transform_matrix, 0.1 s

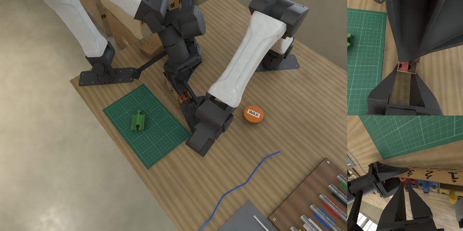R 201 -45 76, 36 33 -87, -80 -37 -47, 11. L 216 -26 29, -56 -28 -78, -44 90 -1, 32. Camera 594 -69 647, -48 0 -88, 7 100 -4
right matrix: 0.474 -0.804 0.359 0.201 -0.871 -0.368 0.327 -0.045 -0.131 -0.468 -0.874 0.076; gripper: 0.011
left matrix: -0.703 -0.436 -0.561 0.216 -0.337 0.900 -0.277 -0.026 0.626 -0.006 -0.780 0.029; gripper: 0.032

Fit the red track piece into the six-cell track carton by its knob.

right matrix: 0.474 -0.804 0.358 0.200 -0.871 -0.370 0.323 -0.047 -0.127 -0.465 -0.876 0.085; gripper: 0.009
left matrix: -0.703 -0.437 -0.562 0.216 -0.337 0.899 -0.278 -0.025 0.627 -0.006 -0.779 0.029; gripper: 0.031
